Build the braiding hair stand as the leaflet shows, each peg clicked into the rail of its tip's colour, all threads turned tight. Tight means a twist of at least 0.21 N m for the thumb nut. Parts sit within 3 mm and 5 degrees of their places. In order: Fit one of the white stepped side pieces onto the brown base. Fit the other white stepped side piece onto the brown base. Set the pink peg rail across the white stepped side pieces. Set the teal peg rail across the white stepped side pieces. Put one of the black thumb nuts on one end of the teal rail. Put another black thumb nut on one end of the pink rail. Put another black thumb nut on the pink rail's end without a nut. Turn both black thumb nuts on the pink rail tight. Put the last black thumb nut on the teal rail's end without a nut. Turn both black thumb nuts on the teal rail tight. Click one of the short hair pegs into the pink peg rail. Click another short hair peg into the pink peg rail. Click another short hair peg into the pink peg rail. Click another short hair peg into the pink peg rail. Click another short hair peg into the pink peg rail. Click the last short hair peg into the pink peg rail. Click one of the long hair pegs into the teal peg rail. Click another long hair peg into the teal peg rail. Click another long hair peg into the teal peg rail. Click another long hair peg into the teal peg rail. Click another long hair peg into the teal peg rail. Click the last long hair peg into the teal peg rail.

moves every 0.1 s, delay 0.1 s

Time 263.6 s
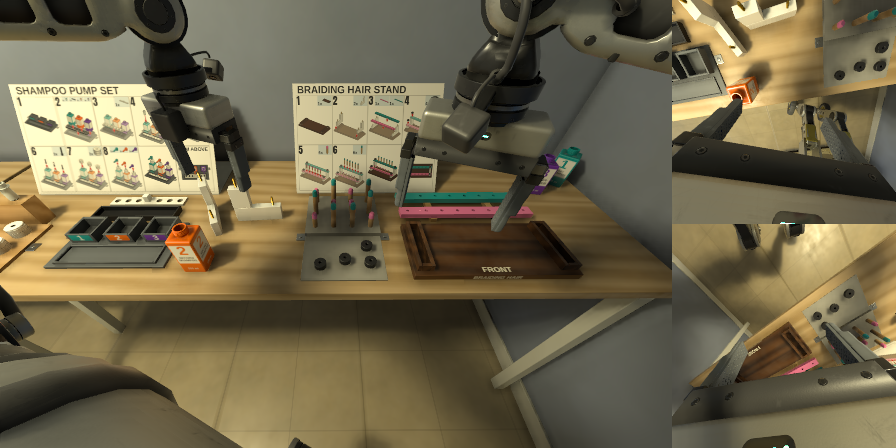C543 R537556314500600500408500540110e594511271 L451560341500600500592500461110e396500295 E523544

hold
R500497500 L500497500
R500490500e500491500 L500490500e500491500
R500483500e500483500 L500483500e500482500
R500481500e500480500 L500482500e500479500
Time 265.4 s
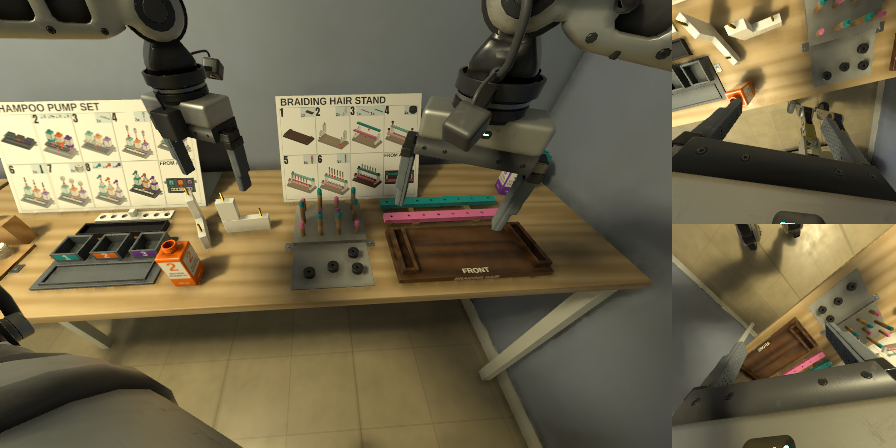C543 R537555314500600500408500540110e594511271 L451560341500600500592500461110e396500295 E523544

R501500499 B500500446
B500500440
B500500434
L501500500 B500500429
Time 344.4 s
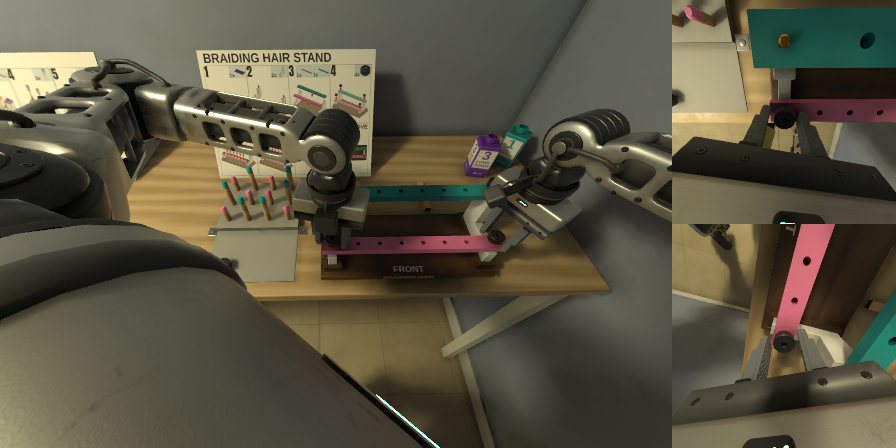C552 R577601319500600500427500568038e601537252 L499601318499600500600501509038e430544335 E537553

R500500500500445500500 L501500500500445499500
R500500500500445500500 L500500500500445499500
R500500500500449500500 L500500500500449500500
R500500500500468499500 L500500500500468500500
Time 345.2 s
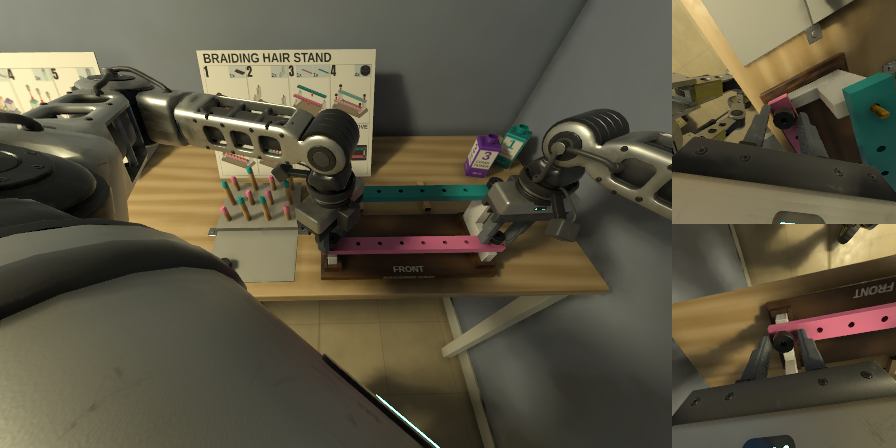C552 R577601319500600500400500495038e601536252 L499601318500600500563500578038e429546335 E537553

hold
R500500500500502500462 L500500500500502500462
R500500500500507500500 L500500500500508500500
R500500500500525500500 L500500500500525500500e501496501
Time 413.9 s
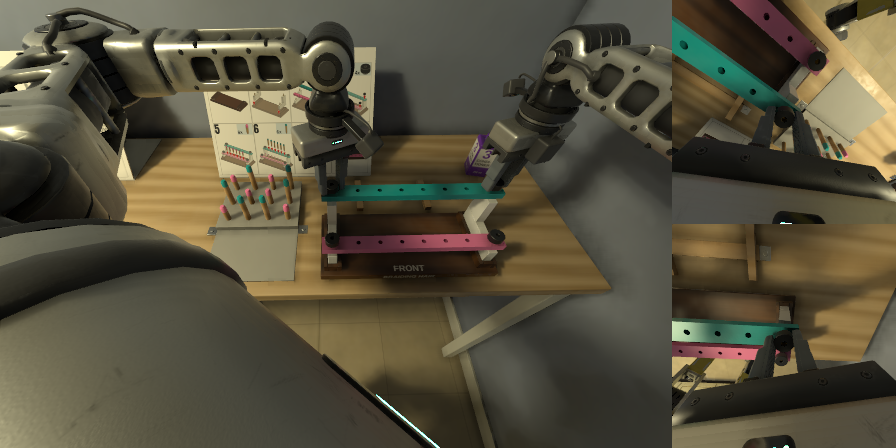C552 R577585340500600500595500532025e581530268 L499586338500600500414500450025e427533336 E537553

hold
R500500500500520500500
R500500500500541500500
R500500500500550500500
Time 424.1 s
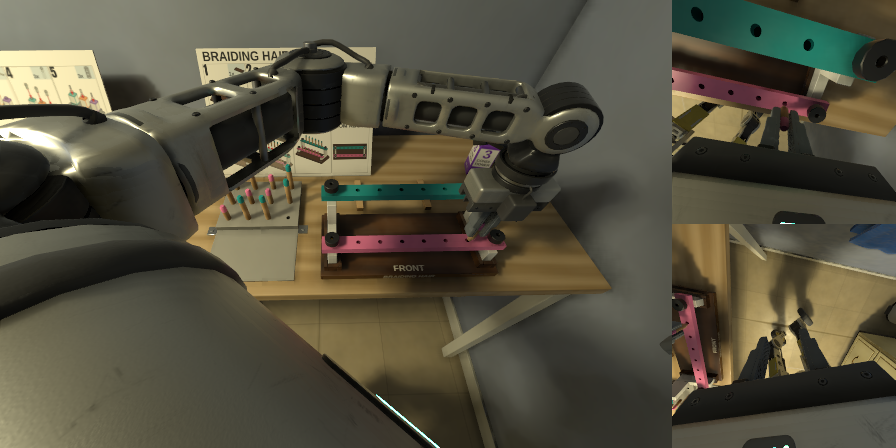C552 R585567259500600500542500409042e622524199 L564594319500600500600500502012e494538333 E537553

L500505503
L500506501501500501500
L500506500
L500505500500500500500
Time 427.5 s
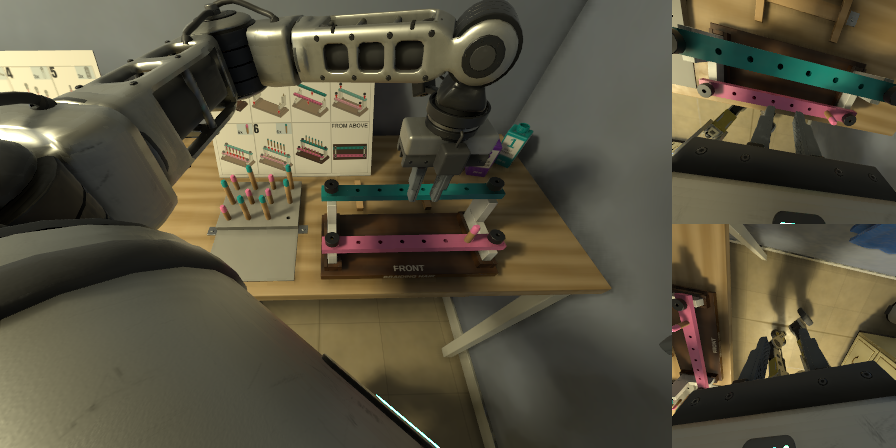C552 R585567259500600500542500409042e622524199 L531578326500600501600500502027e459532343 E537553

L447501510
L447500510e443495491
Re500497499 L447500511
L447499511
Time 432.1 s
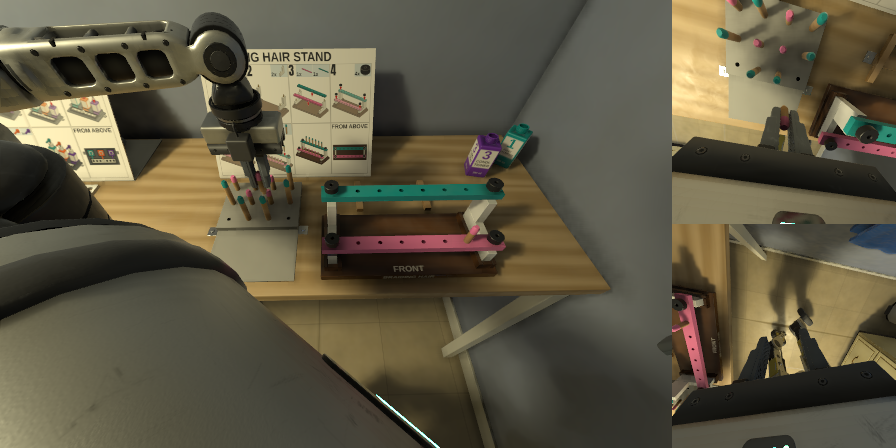C552 R585567259500600500542500409042e622524199 L472582338500600500600500501012e403528318 E537553

L554487488
L554488488
L554488488
L554487488
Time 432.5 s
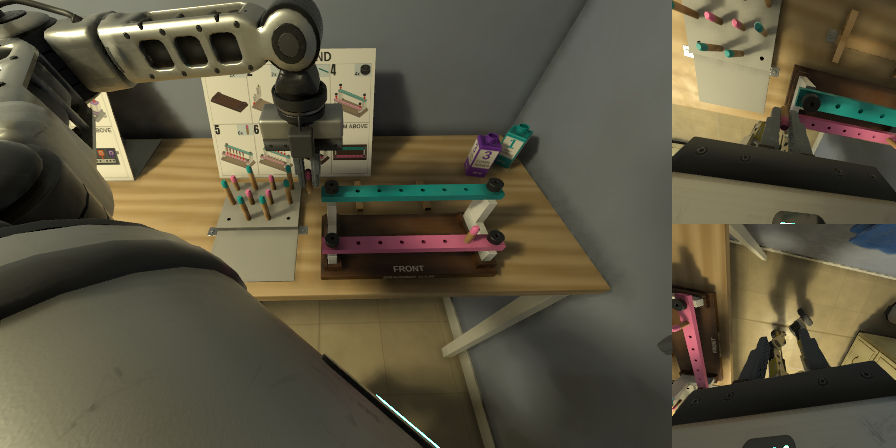C552 R585567259500600500542500409042e622524199 L495577333500600500600500501012e424530334 E537553

L554487488
L554487488e558494518
L553487488e558491511
L553488487e558491506
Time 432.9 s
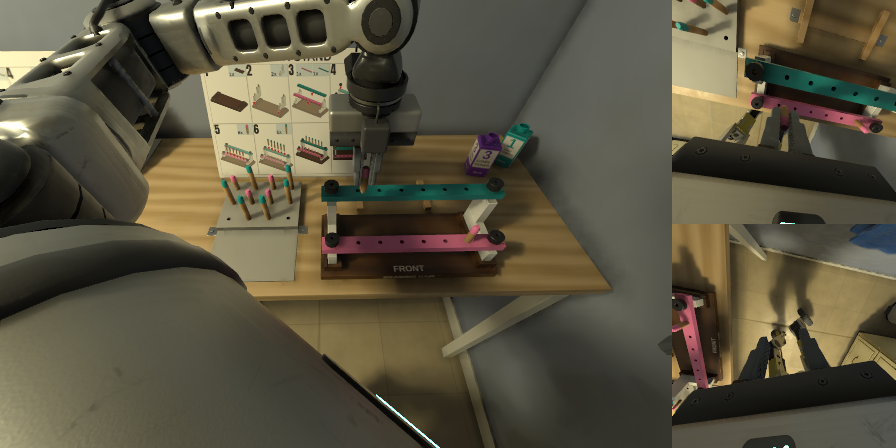C552 R585567259500600500542500409042e621523199 L519570327499600500600501502012e449527342 E537553

L554491487
L554498488
L552507489
L545520490
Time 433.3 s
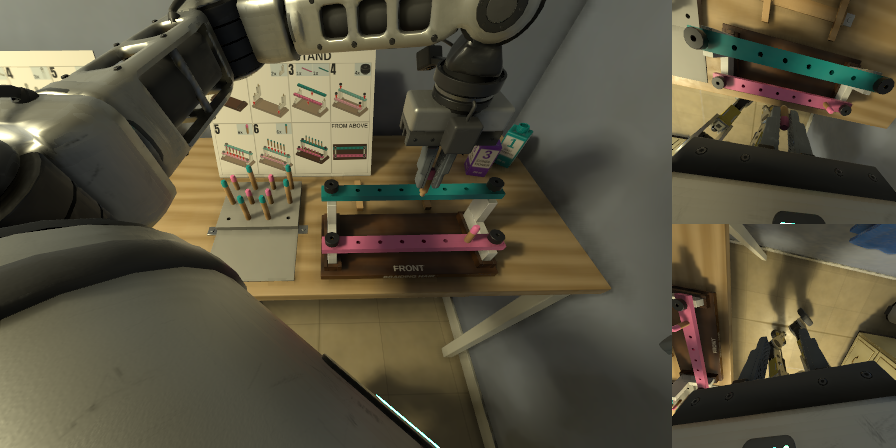C552 R585567259500600500542500409042e621523199 L542569322499600500600501502012e473526341 E537553

L536531492
L524540495500501499500
L514543497
L507539499e505516497
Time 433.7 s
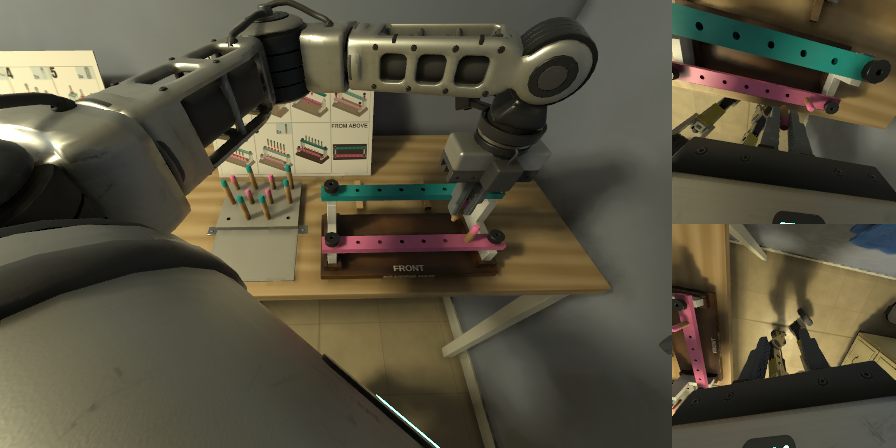C552 R585567259500600500542500409042e621523199 L553585319500600500600500501012e484534338 E537553

L503530500
L501518500
L500509500
L499503500
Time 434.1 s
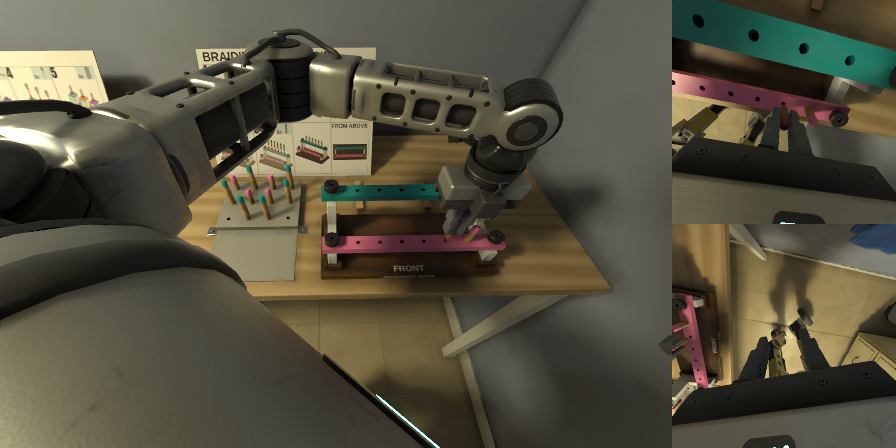C552 R585567259500600500542500409042e621523199 L554594319500600500600500501012e484537338 E537553

L499501500
hold
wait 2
L500501500
L500503500
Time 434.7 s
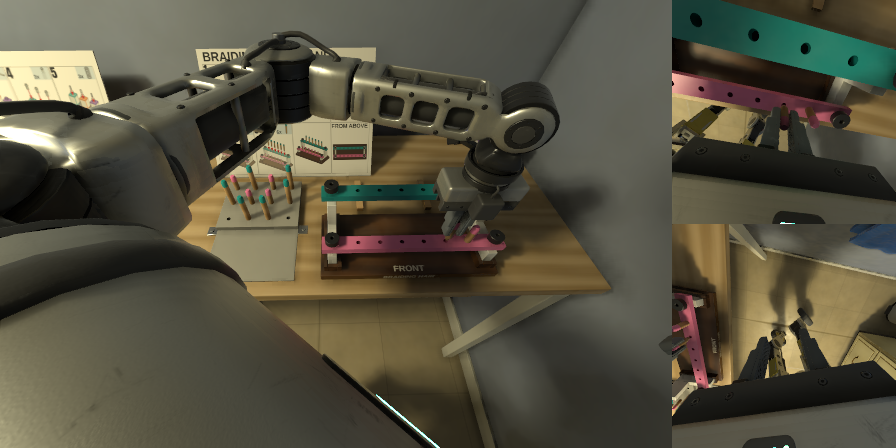C552 R585567259500600500542500409042e621523199 L554594319500600500600500501012e484538338 E537553

L500505500
L500505500
L500505500
L500506500
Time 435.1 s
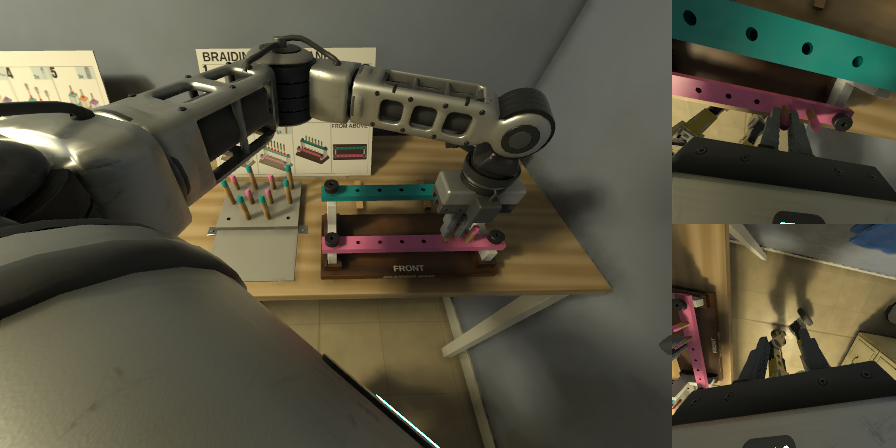C552 R585567259500600500542500409042e621523199 L554596319500600500600500501012e484539338 E537553

L500507500
L500507500
L500508500
L500510500
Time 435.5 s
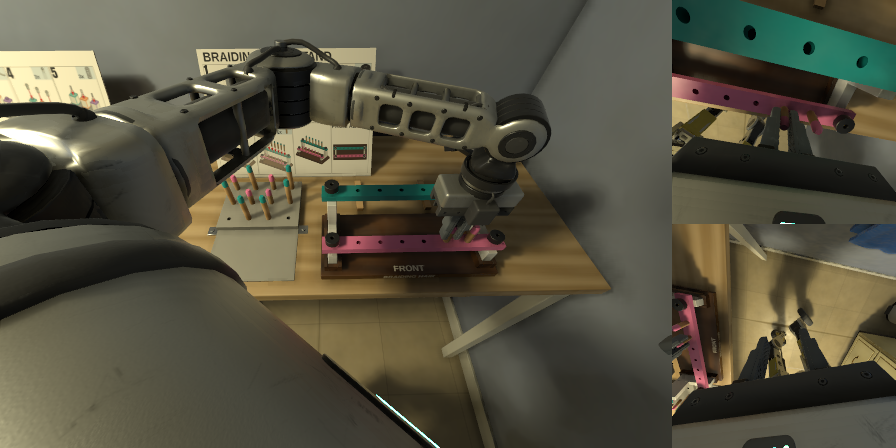C552 R585567259500600500542500409042e622523199 L554598319500600500600500501012e484540338 E537553

L500510500
L500509500
hold
L500507500
L500505500
L500502500
L500500500
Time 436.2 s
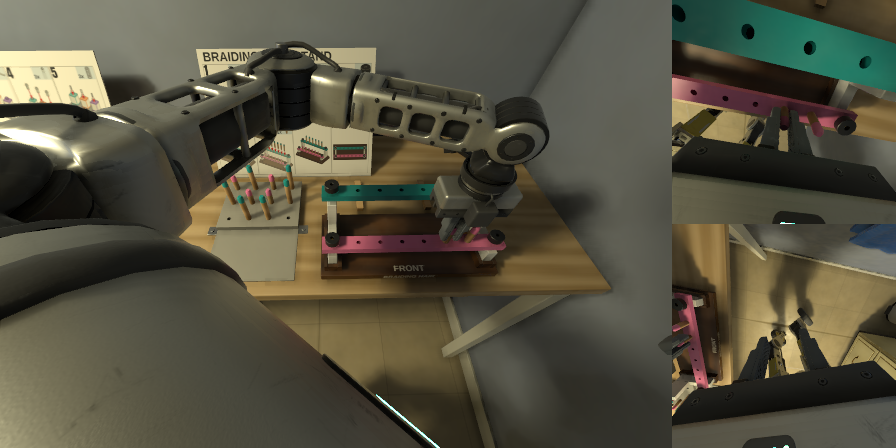C552 R585567259500600500542500409042e621523199 L554598319500600500600500501012e484540337 E537553

hold
hold
L500500500500500500515
hold
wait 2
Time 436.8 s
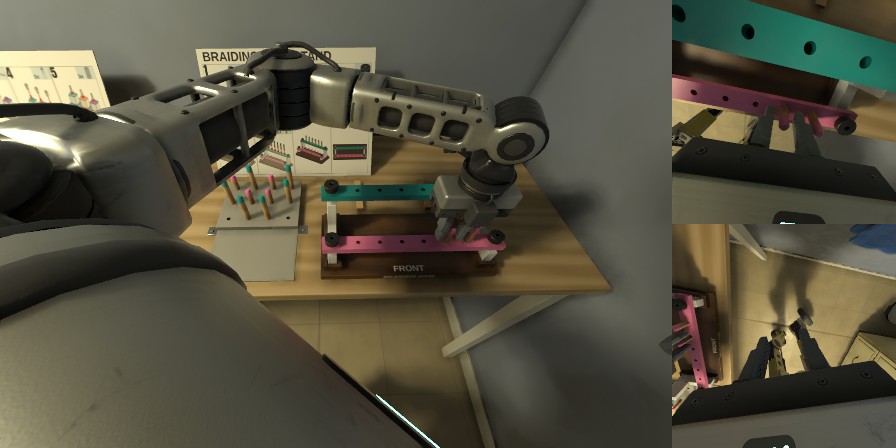C552 R585567259500600500542500409042e621523199 L554598319500600500600500501027e484540337 E537553

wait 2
L500486500
L498471500
L491459504
L481457508e482477508
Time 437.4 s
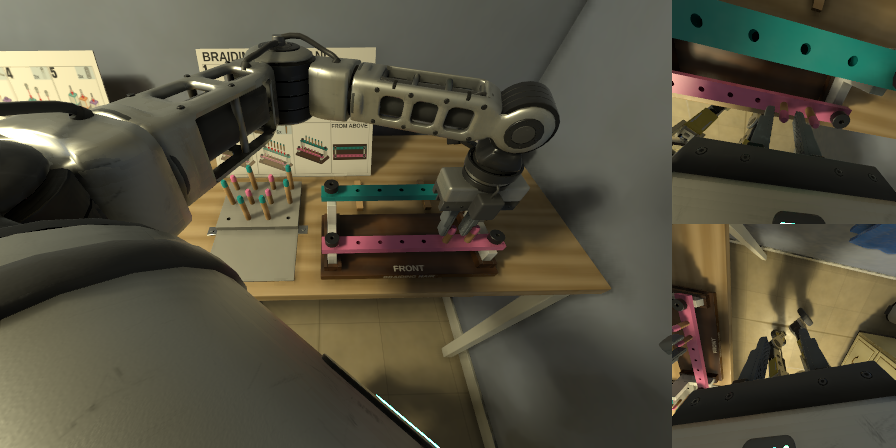C552 R585567259500600500542500409042e621523199 L553590319500600500600500501027e482535339 E537553

L466467514e466480511
L455482519
L449493522
L448497522
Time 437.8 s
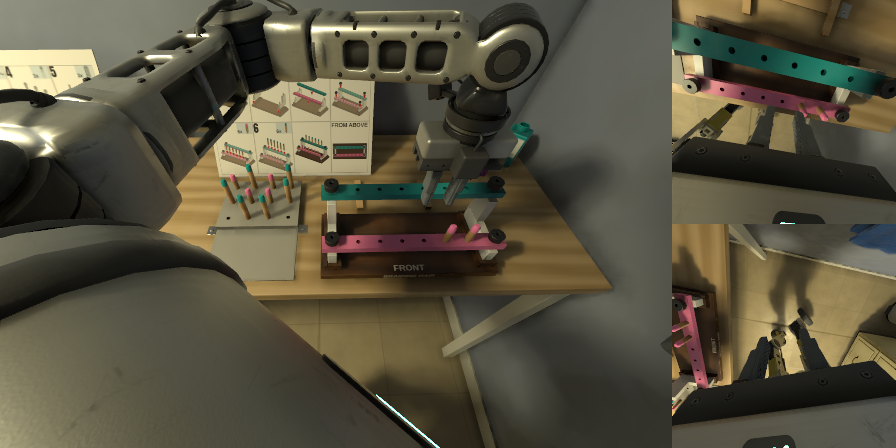C552 R585566259500600500542500409042e621523199 L538577326501600500600499501027e464529343 E537553

L447500521
L448501522
L448500522
L448500522e446497486
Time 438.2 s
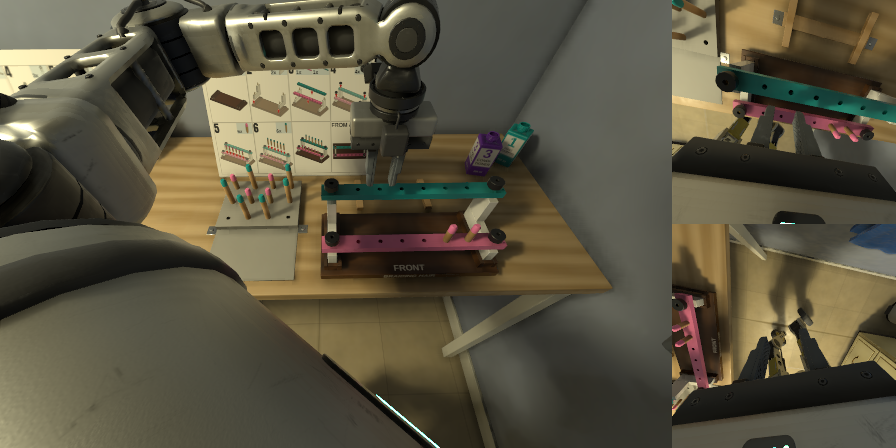C552 R585566259500600500542500409042e622523199 L515577336501600500600499501027e440530341 E537553

L448500522500499501500e449494483
L448500522
L448500522
L448501522
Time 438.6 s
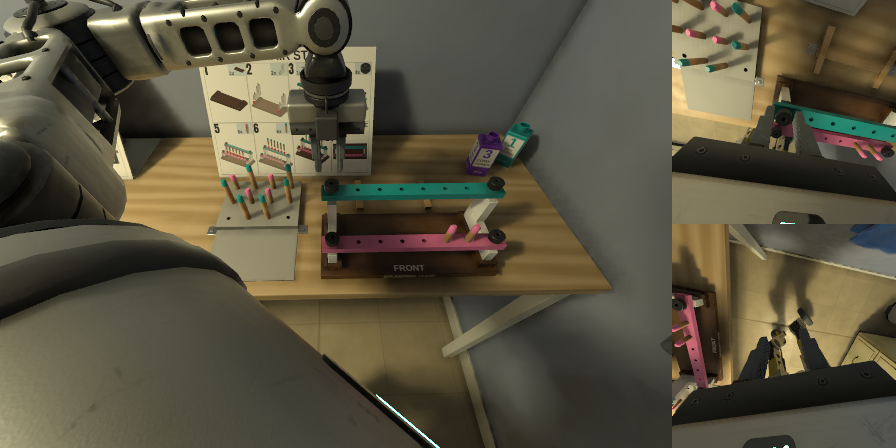C552 R585566259500600500542500409042e621523199 L492577345500600500600500502027e419528332 E537553

L448506522
L451513521
L458524518
L466533514
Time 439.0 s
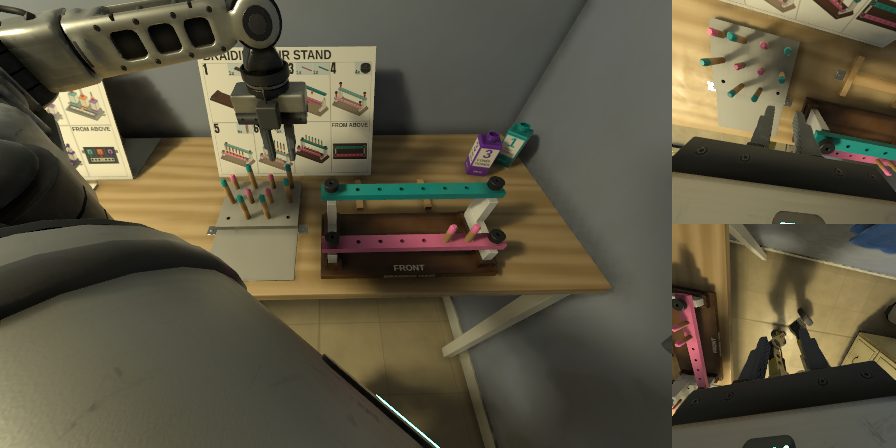C552 R585566259500600500542500409042e622523199 L471581354500600500600500502027e405528321 E537553

L475539510
L484542507
L492538504
L497530501
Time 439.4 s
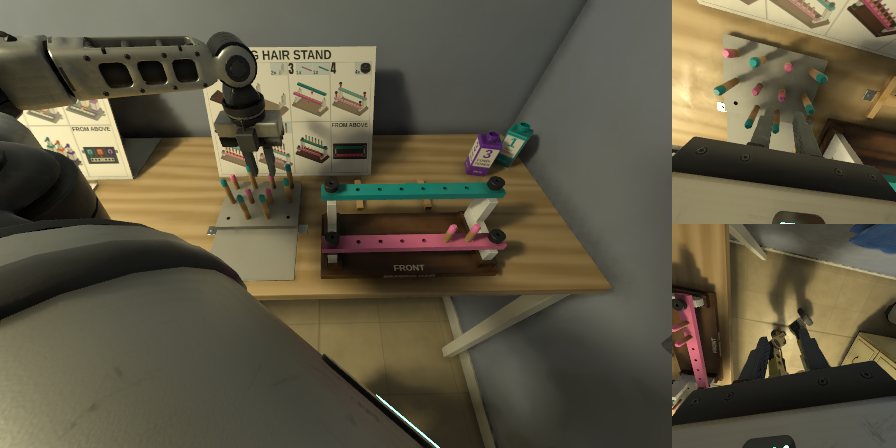C552 R585566259500600500542500409042e622523199 L461598358500600500600500502027e403529318 E537553

L500516500
hold
L500500500
hold
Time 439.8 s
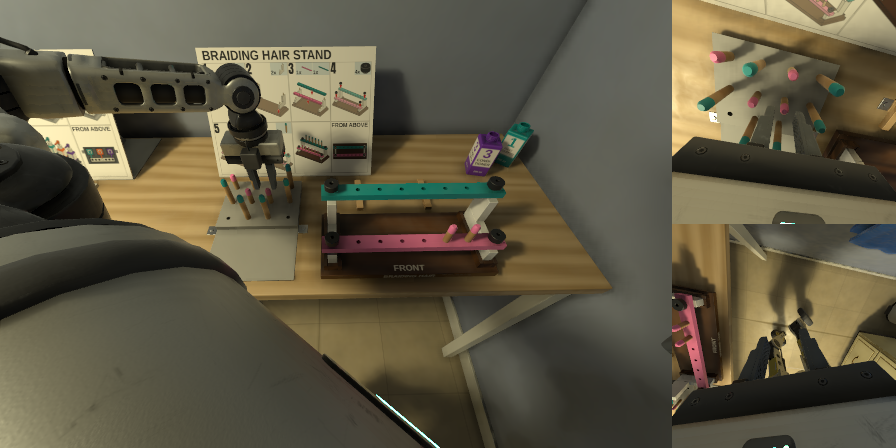C552 R585566259500600500542500409042e621523199 L461604358500600500600500502027e404530319 E537553

hold
hold
Re500496499 L501510501e503496503
L501519501
L500523501
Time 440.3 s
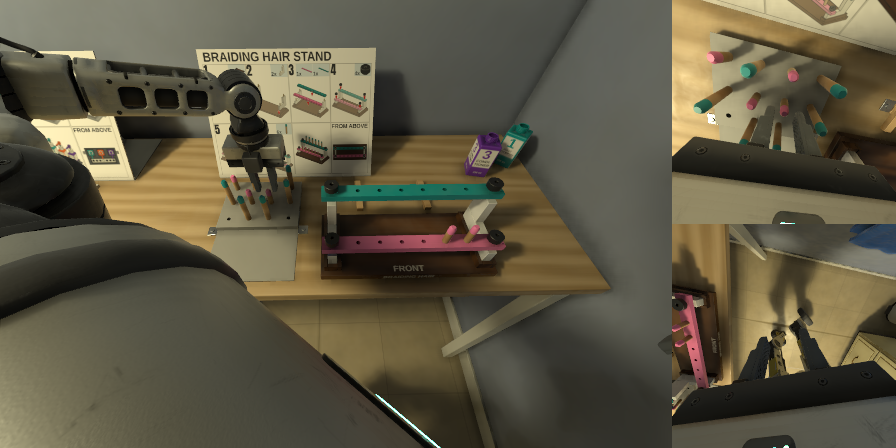C552 R585568259500600500542500409042e622524199 L461610359500600500600500502027e405531320 E537553

L500520500
L500511500
L500504500500500500473
hold
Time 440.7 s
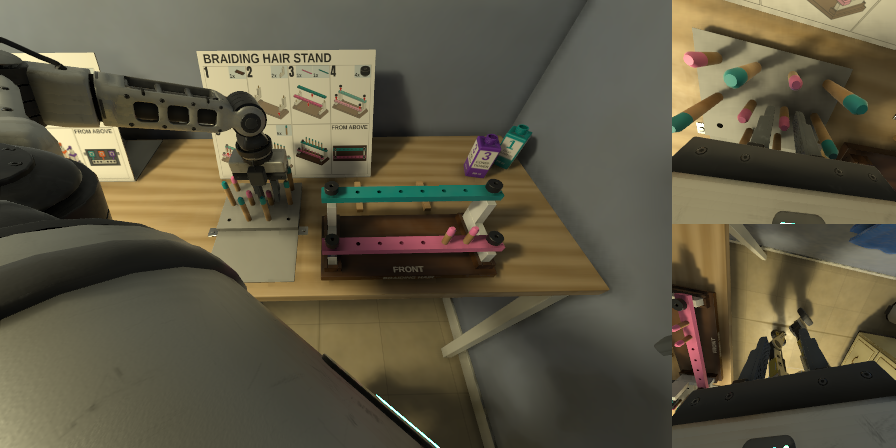C552 R585568259500600500542500409042e622524198 L461615359500600500600500502012e406532321 E537553

hold
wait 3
L501486500
L501471499
L504457498
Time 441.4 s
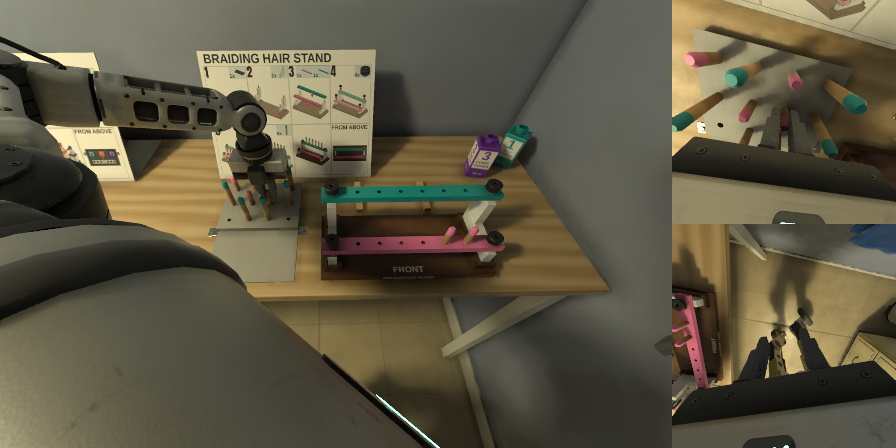C552 R585568259500600500542500409042e622524198 L461611359500600500600500502012e405531320 E537553

L507449496
L514448493
L521451490
L530457487
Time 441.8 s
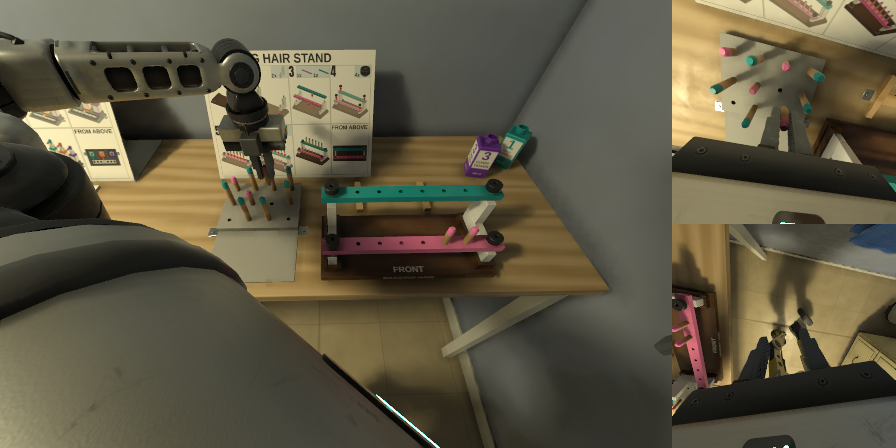C552 R585568259500600500542500409042e622524199 L466590356500600500600500502012e405529320 E537553

L536464483
L542473480
L546481478e532499526
L549489477e537498526
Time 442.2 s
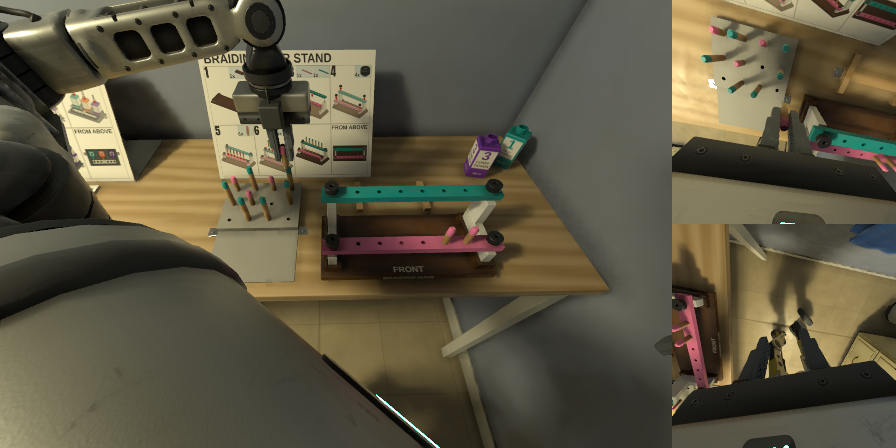C552 R585568259500600500542500409042e622524199 L482576349500600500600500502012e415529329 E537553

L550494476
L550499476
L551501477
L551502476
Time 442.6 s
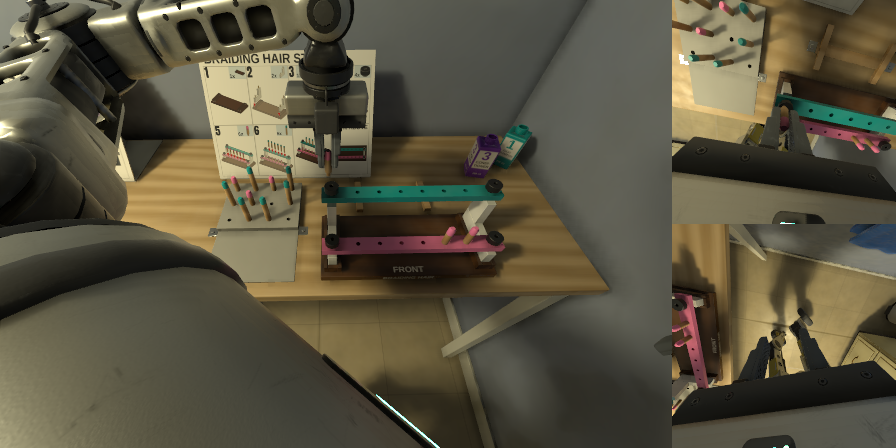C552 R585568259500600500542500409042e622524199 L503573338499600500600501502012e435530339 E537553

L550501476e552499512
L550501476e552497508
L550503476
L547511477
